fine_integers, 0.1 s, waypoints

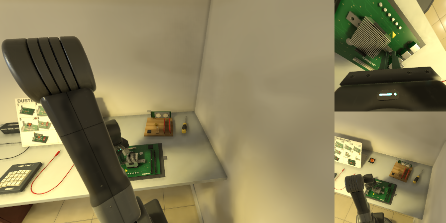R 393 -25 42, 0 0 -100, -47 88 0, 8. Base. Camera -91 -42 651, 72 -39 -57, -48 -88 0
39325,-2502,4175,-7678,30454,25,788,0,0,0

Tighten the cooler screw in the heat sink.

39399,-2778,4234,-1655,31366,18,1288,61,-25,3
